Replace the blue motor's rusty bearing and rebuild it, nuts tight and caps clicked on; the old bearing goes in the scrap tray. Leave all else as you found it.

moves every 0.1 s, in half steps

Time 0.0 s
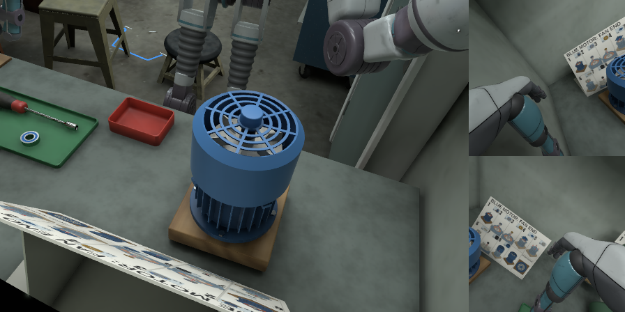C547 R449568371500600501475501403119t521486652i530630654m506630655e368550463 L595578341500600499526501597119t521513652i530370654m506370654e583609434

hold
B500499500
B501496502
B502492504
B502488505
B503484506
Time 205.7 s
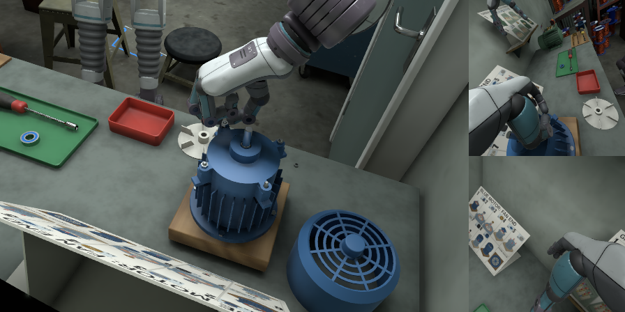C547 R408568360500600501496501400119t521486652i530630654m506630655e309550432 L513612369503600501596497527000t524454633i528429636m509445579e578576470

L506502501494404509500
L504502502493414507500
L504502502494418505500e522506565
L501502502494418505500e484562556
L502504503492416503500e461590548
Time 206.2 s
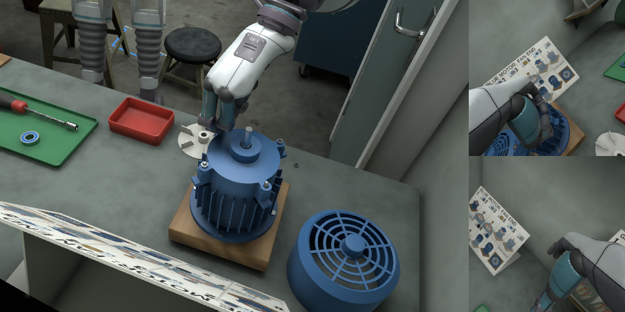C547 R408568360500600501496501400119t521486652i530630654m506630655e309550432 L513612369498600497547504588000t524454633i527429636m509444579e584580488

L501504504494416502500
L500504503494416499500
L500504503494426499500
L500502503496446498500
L500502503499466498500
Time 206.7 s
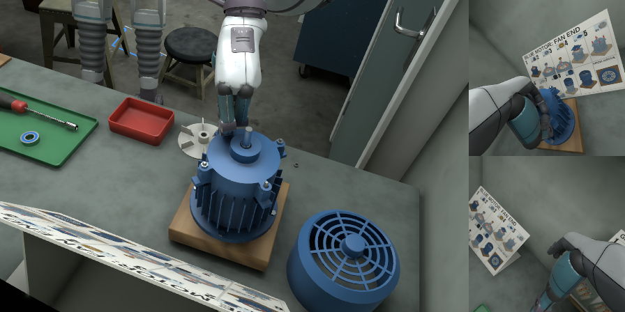C547 R408568360500600501496501400119t521486652i530630654m506630655e309550432 L513612369501600492486508599000t524454632i527429636m509444579e572597490

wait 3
Lt501497499i501505498
Lt500501500i500501500
Li500499500
hold
Lt500502500i500498500
L500502500t500502500
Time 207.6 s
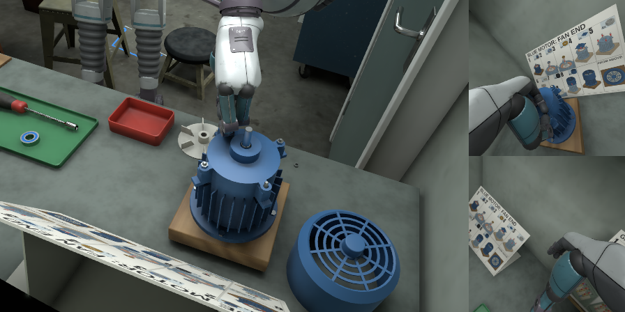C547 R408568360500600501496501400119t521486652i530630654m506630655e309550432 L513612369501600492482508598000t524455632i527427636m509444579e570598490

Lt500502500i500497500
hold
Lm500501502
Li499500499m500501507
L500500500500504500500t500501501m500502509
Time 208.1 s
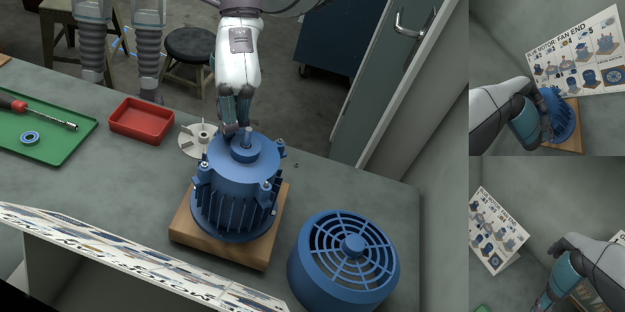C547 R408568360500600501496501400119t521486652i530630654m506630655e309550432 L513613369501600492483508598001t524457632i527425636m509445583e570598490

L500500500500510500500m500501509
L502498499502532499500m500500507
L503494498504566499500
L503490498504586502500e559426507
L505492496504588502500m499500501e545434494
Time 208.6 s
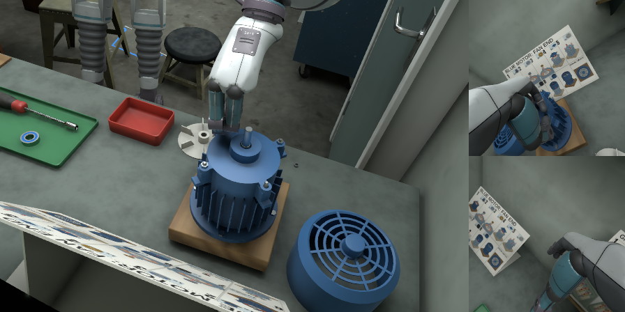C547 R408568360500600501496501400119t521486652i530630654m506630655e309550432 L513612369500600495533505594002t524457633i527425635m509446592e580587491

L502498496506586501500e532438477
L501496494506586501500
L499496496507588500500
L499500498506588498500
L498498497505596496500
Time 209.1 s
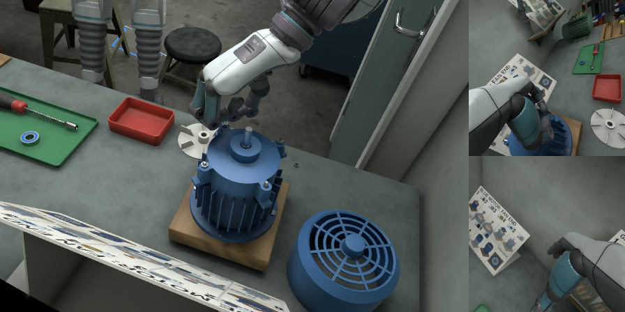C547 R408568360500600501496501400119t521486652i530630654m506630655e309550432 L513612369501600499592499540001t524457633i527425635m508446592e581578479

L496500498505604494500
L494500499504600492500e455488404
L494502499503588493500
L497502500501570494500
L498502501502550496500
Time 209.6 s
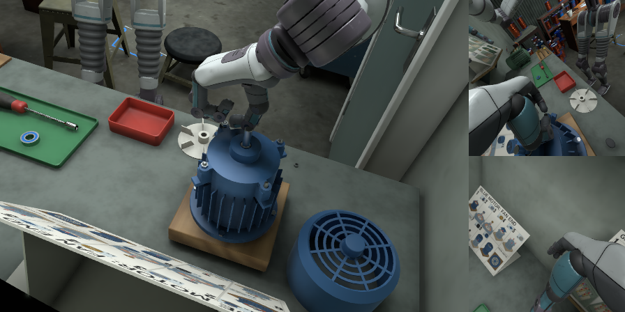C547 R408568360500600501496501400119t521486652i530630654m506630655e309550432 L513612368505600496593494463001t524457633i527425635m508446592e571576459

L500502503502530496500
hold
L500500500
hold
hold
hold
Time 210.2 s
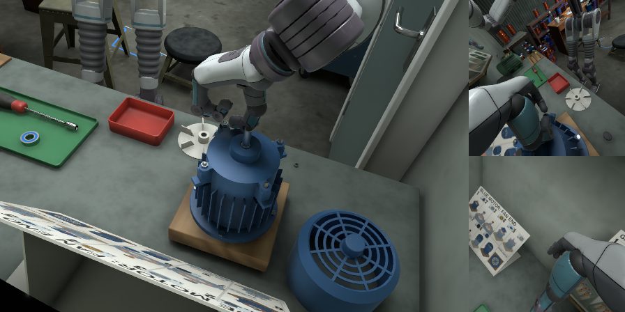C547 R408568360500600501496501400119t521486652i530630654m506630655e309550432 L513612369507600497589493455001t524457633i527425635m508446592e569576455

hold
L499500498
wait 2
Li500501500
Lt500496500i500504500
Lt500495500i501505500
Li501505500
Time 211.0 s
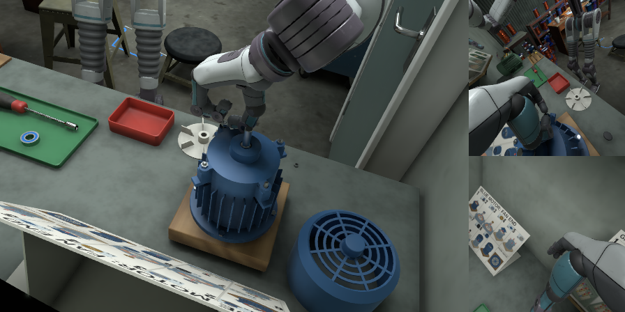C547 R408568360500600501496501400119t521486652i530630654m506630655e309550432 L513612368507600497589493455000t524455633i527428636m508446592e569576455

Lt500496500i500501500
Lt500501499i500501499
Lt501497498i501504498m500500499
Lt501495496i501508496m501500496
L500500500t501493496i501509495
Lm500500496
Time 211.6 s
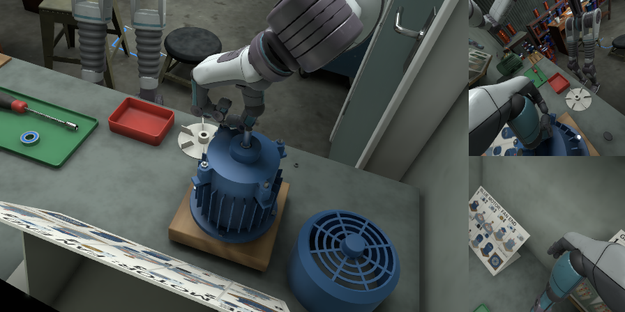C547 R408568360500600501496501400119t521486652i530630654m506630655e309550432 L513612368507600497589493455000t524454633i527429636m509446589e569576455

Lt501492496m500500496
L500500500500496500500m500500496
L500500500501488502500m500500496
L502500499500460503500
L502500499501424504500m500500496
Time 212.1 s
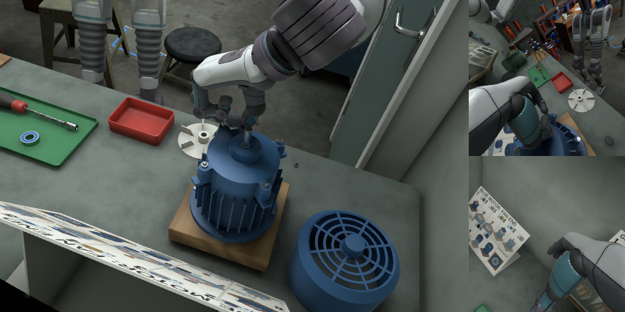C547 R408568360500600501496501400119t521486652i530630654m506630655e309550432 L513612368506600498595494468000t524454633i527429636m509445584e570576458

L504500499500402507500e554500585
L506502501499394508500i502509496m500500497
L506502501496398508500m500499498
L504502502493408507500
L502502503493416507500
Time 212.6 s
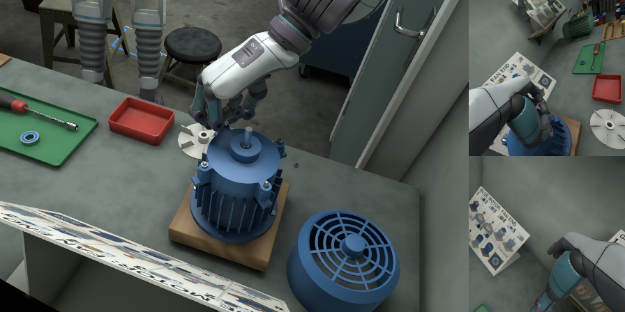C547 R408568360500600501496501400119t521486652i530630654m506630655e309550432 L513612368500600500583499556000t524454633i528429636m509445579e583575480

L501502504492418506500e510524565
L498502504492418503500e471580555
L499504506492416503500e453592541
L498504504494416502500
L496504505494420499500
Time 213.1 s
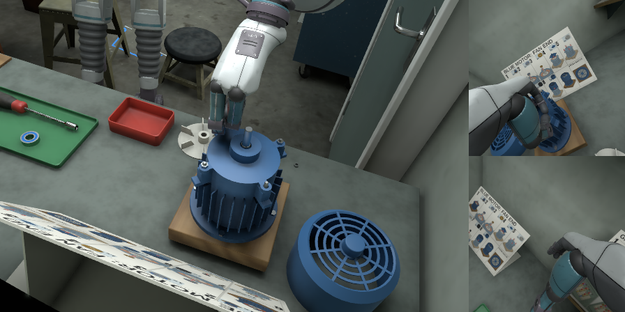C547 R408568360500600501496501400119t521486652i530630654m506630655e309550432 L513612369498600494520506598000t524454633i528429636m509444579e578590492

L495502504496434498500
L497502502498452497500
L497502502500472497500
hold
hold
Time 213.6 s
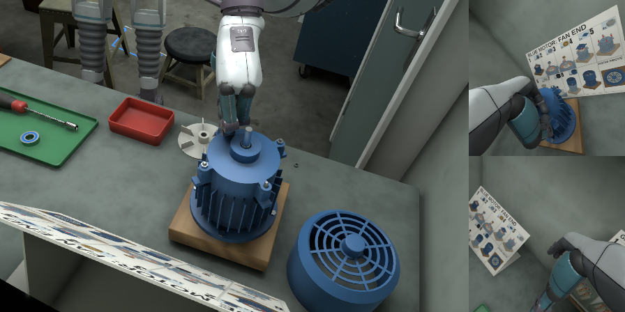C547 R408568360500600501496501400119t521486652i530630654m506630655e309550432 L513612369501600492482508598000t524453633i528429636m509444579e570599490

Lt501494497i501508495m500500499
Lt500497499i500503498
Lt500501500i501500500m500500501
Li500499500m500500501
Lt500502500
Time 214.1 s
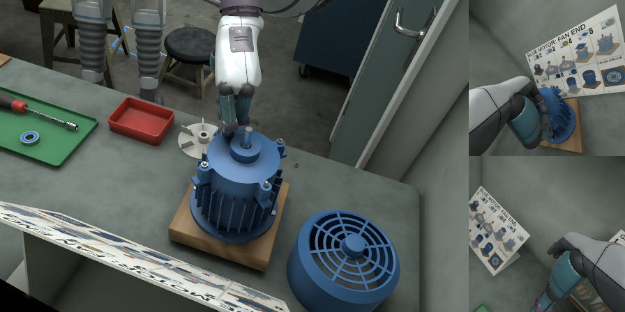C547 R408568360500600501496501400119t521486652i530630654m506630655e309550432 L513612369501600492482508598000t524454633i528428636m509444579e569599489

Lt500502500i499498500
L500502500t500503500i500497500
Li500497500
Lm500501506
Li499500499m500502509
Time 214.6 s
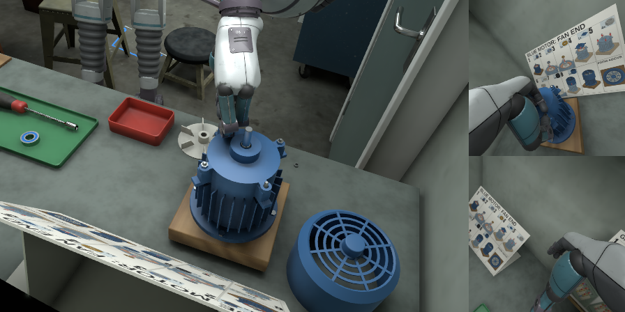C547 R408568360500600501496501400119t521486652i530630654m506630655e309550432 L513613369501600492482508598001t524457633i527425636m509445583e569599489

Lm500502509
L500500500500506500500m500500507
L500498500500514500500
L502496499502544499500
L503492498503578500500m500499502
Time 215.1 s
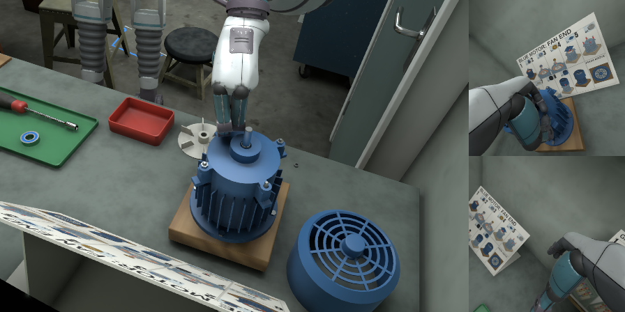C547 R408568360500600501496501400119t521486652i530630654m506630655e309550432 L512612369501600493506507600001t524457633i527425636m509446592e573595491

L505490496504592502500e558424502
L505494496506588501500e538440485
L502498496506586501500e527446469
L499498496506586501500
L499498496506586498500
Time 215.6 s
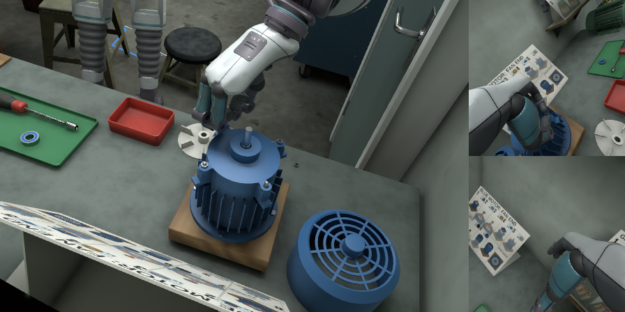C547 R408568360500600501496501400119t521486652i530630654m506630655e309550432 L513611369500600498577501563001t524457633i527425636m509445593e583579485

L498500497508590497500
L498498497506600495500
L496498498504604495500
L496500498503596493500e458480412
L497504500503582493500
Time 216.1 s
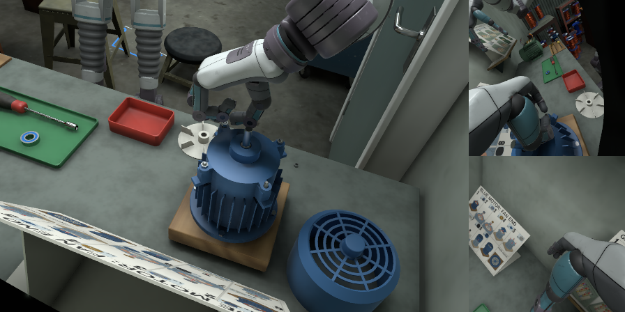C547 R408568360500600501496501400119t521486652i530630654m506630655e309550432 L513612368505600498598495480001t524457633i527425636m509445593e573577463

L498502501501562494500
L497506502502542496500
L500502500500522497500
L500500500
hold
hold
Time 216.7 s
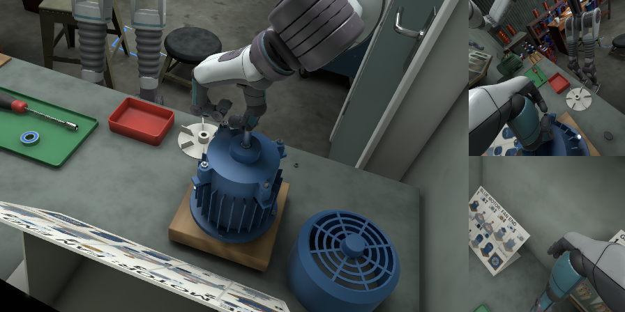C547 R408568360500600501496501400119t521486652i530630654m506630655e309550432 L513612368506600496589493455001t524457633i527425636m509445593e569576456

Lt500498501i500502500
Lt501496500i501505500
Lt500496500
Lt500496500i501505500
Lt500497500i500500499
Lt500499499i500503498
Lt501496497i501506497m500500497
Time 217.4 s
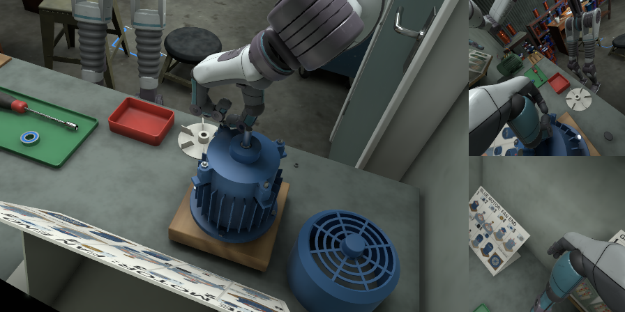C547 R408568360500600501496501400119t521486652i530630654m506630655e309550432 L513612368506600496589493455000t524453634i527428636m509445593e569576455

Lt501494496i501509496m500501496
hold
Lt502492496i502509496m500500496
L502500499500498500500m500500496
L502500499500492500500m500500496
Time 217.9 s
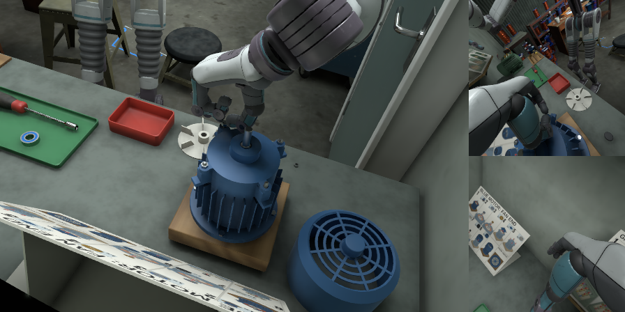C547 R408568360500600501496501400119t521486652i530630654m506630655e309550432 L512612368506600496589493456000t524454634i528430636m509446587e569576455

L503500500501478502500t501492496m500500496
L504502499502446503500
L504502499501414504500m500500496
L506502501500398507500
L506502501497394510500m500500497
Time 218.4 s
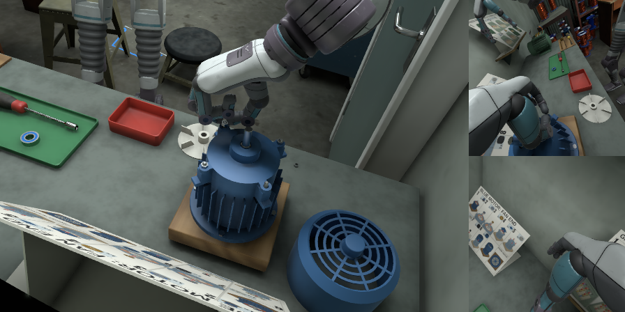C547 R408568360500600501496501400119t521486652i530630654m506630655e309550432 L513612368504600501599496511000t524454633i528430636m509446581e576577468

L506502501496402508500
L504502502493412507500m500499498
L504502502493416507500
L500502503494416505500e497544561
L501504504492414503500e462590550
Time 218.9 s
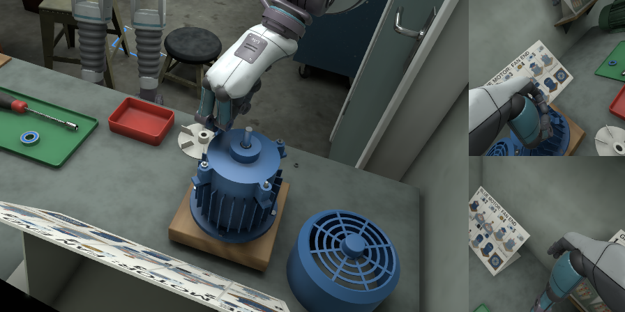C547 R408568360500600501496501400119t521486652i530630654m506630655e309550432 L513612369498600498557503582000t524454633i528430636m509445579e584580488

L501504504492412503500e451590535
L498504504494414499500
L498502504496424498500
L497502502496442498500
L497502502499462498500
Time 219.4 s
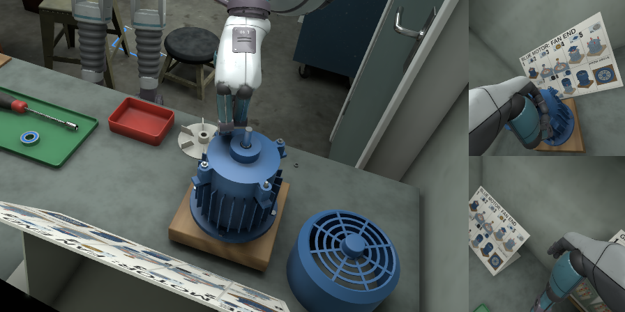C547 R408568360500600501496501400119t521486652i530630654m506630655e309550432 L513612369500600492490508599000t524454633i528429636m509445579e571598490

L498502501499482498500
L498502501
hold
hold
Lt501495498i500506497
Lt500499500i500501500
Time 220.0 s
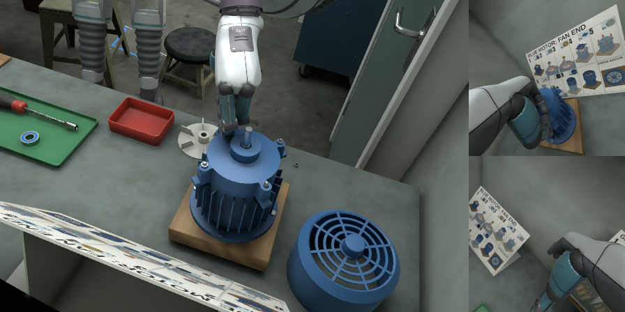C547 R408568360500600501496501400119t521486652i530630654m506630655e309550432 L513612369501600491482509598000t524454633i528429637m509445579e569600489

Lt500501500i500499500
hold
Lt500502500i500499500
Lt500502500i500498500
Lt500503500i500496500
hold
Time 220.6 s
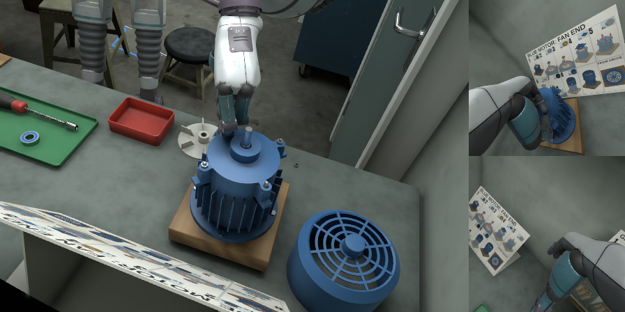C547 R408568360500600501496501400119t521486652i530630654m506630655e309550432 L513612369501600492482509598000t523456633i528427637m509445579e569600489

Li499498499m500501506
Li499500499m500502509
L500500500500502500500m500502509
L500500500500508500500t501500500i500501500m500500508
L502500499503528500500t501500500
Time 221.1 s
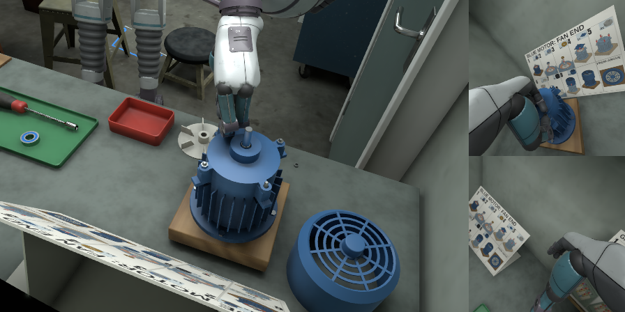C547 R408568360500600501496501400119t521486652i530630654m506630655e309550432 L513612369501600491485509598001t524458633i527425636m509447589e569600490

L502496499503564500500m500499504
L503490498503588500500
L505492496506592501500e550428494
L502496496507590503500e531440475
L499498496506588501500
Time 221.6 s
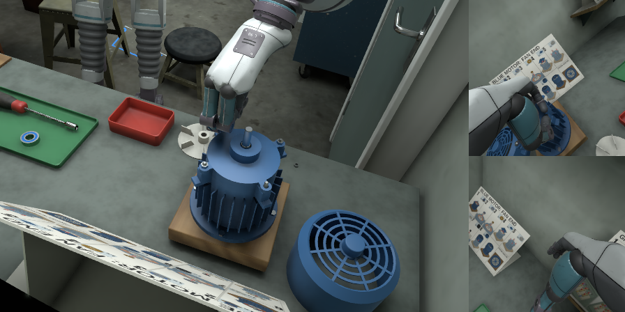C547 R408567360500600500496500400119t521486652i530630654m506630655e309550432 L513611369499600496555503584001t524458633i527426636m509446593e582583488

L499500496506588498500
L500498497506588498500
L499498498505596496500
L497500500505604494500
L496500498504600492500e458480404
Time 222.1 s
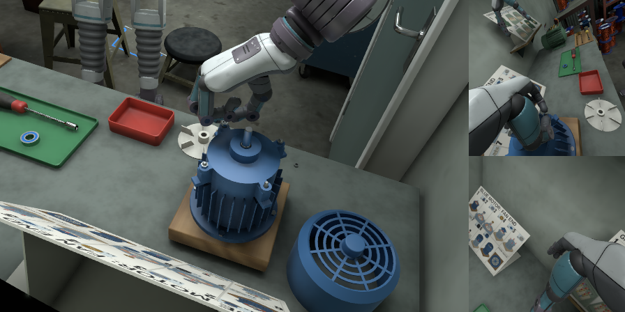C547 R408568360500600501496501400119t521486652i530630654m506630655e309550432 L513611369503600499599497512001t524458633i527426636m509446593e576579470

L496500498503590493500
L497502500502570496500
L498506501502550496500
L498504501502530496500
hold
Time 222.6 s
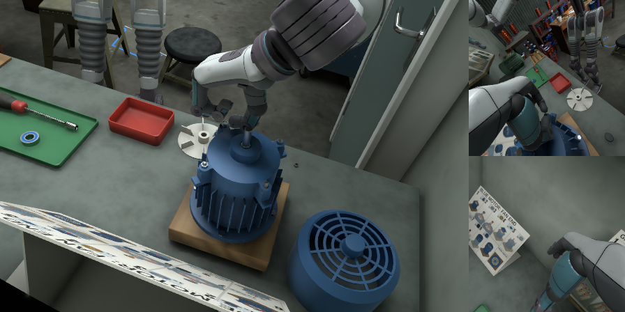C547 R408568360500600501496501400119t521486652i530630654m506630655e309550432 L513612368506600496589493456001t524458633i527426636m509446593e568576456

hold
L500500500
L500500500500500500500i500501499
Lt500496500i501505500
Lt500495500
Li501505500
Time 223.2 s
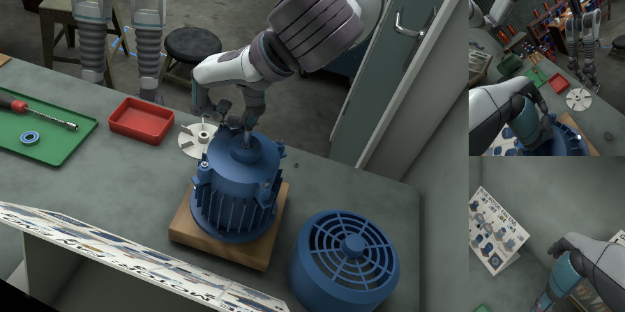C547 R408568360500600501496501400119t521486652i530630654m506630655e309550432 L513612368506600497589493455000t524455633i527429636m509446593e568576455

Lt500496500i500500499
Lt500500499i500503498
Lt501497498i501506497m500500497
Lt501494496i501509496m500501496
Lt501493496
Lt501492496i501509496m500500496
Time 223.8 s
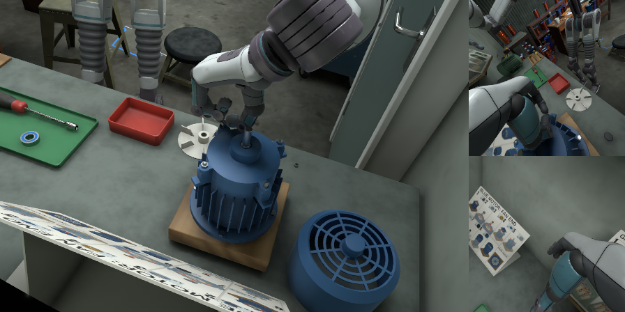C547 R408568360500600501496501400119t521486652i530630654m506630655e309550432 L512612369506600497589493455000t524454633i527429636m509447589e568576455

Lm500500496
L502500499500494500500m500500496
L502500499500488500500m500500496
L503500498501460502500
L503502498501424504500i502509495m500500496
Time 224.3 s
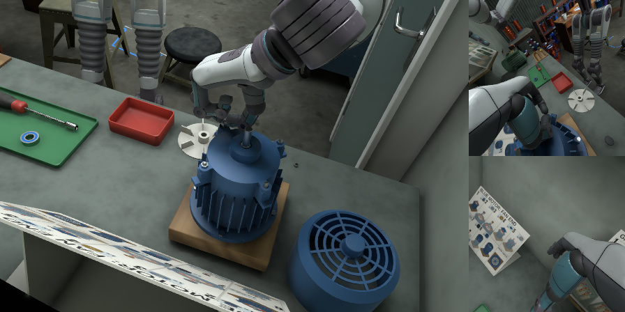C547 R408568360500600501496501400119t521486652i530630654m506630655e309550432 L512612368506600498595493468000t524454633i527430636m509446583e570577458

L504502499500402507500e555504586
L506502501499394508500m500499497
L506502501496396508500
L504502502493406507500
L504502502493412507500m500499499
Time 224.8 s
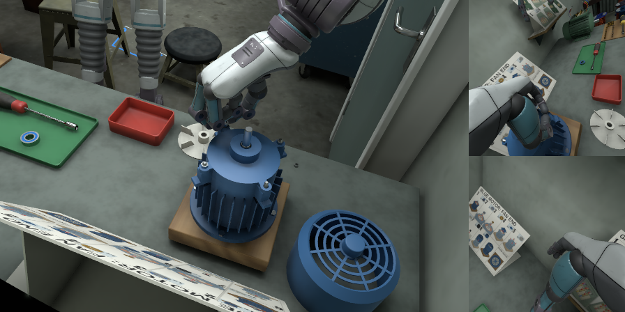C547 R408568360500600501496501400119t521486652i530630654m506630655e309550432 L513612368501600501583499556000t524454633i528430636m509445580e583576480

L501502504492414506500e505536568
L500502503491414504500e463590559
L501502504492414503500e449596542
L500502503493414500500
L497504502493420497500
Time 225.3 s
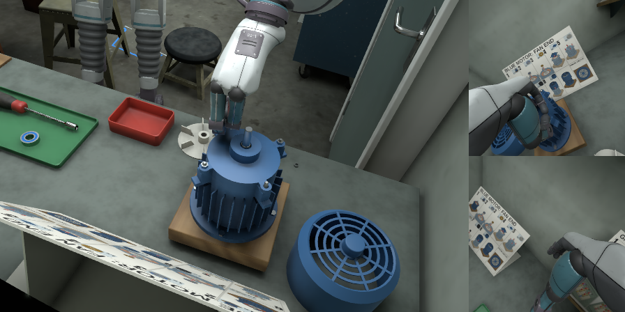C547 R408568360500600501496501400119t521486652i530630654m506630655e309550432 L513612369498600494518506598000t524454633i528429636m509445579e576593492

L497502502496436498500
L497502502498454497500
L497502502498476497500
hold
hold
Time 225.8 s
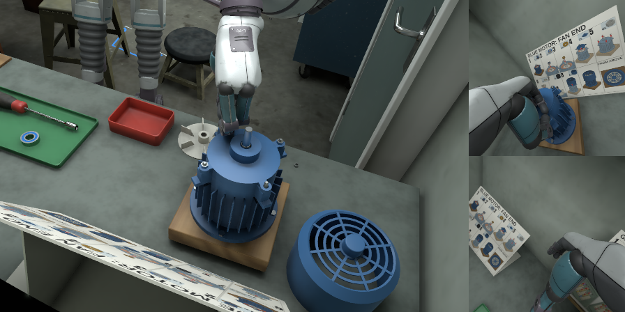C547 R408568360500600501496501400119t521486652i530630654m506630655e309550432 L513612369501600491482509598000t524454633i527429636m509445579e568601490

L498502501502500499500
hold
hold
L498500501t501496498i501505498
L500500503500502500500t501500500i500501500
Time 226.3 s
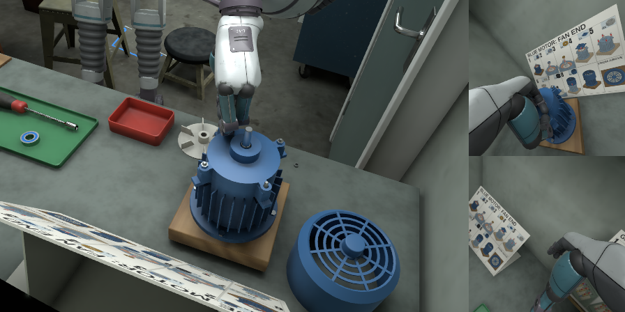C547 R408568360500600501496501400119t521486652i530630654m506630655e309550432 L513612369501600492482508598000t524454633i528429636m509445579e568601489

L500500503500508500500t500501500i500499500
L498498501500520500500
L500496500503550500500t500502500i500498500
L503494498506580501500t500503500i500497500m500501502
L505492496504590502500i499497499m500501503
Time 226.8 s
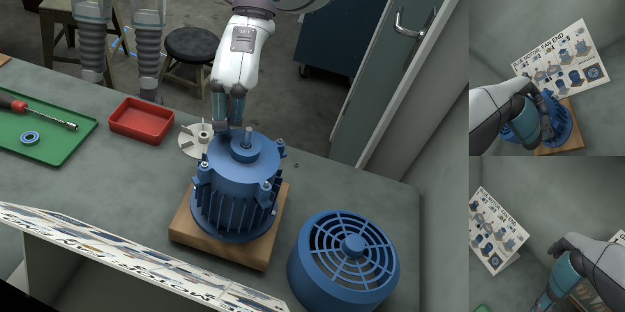C547 R408568360500600501496501400119t521486652i530630654m506630655e309550432 L513612369500600494518506598000t524456633i527427637m509445579e576592491

L504496495504588502500m500500507
L502502496506586501500m500500507
L501504494506578501500m500500508
L499506496506566501500i500501500m500500507
L499502498503540500500
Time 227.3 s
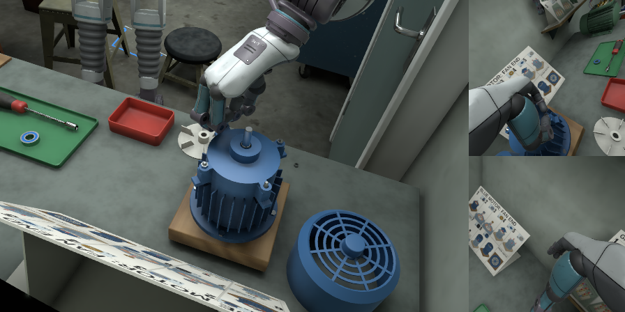C547 R408568360500600501496501400119t521486652i530630654m506630655e309550432 L513612369500600499580501560002t524457633i527425636m509446590e581581483

L500500500501516502500
hold
hold
hold
L499500498
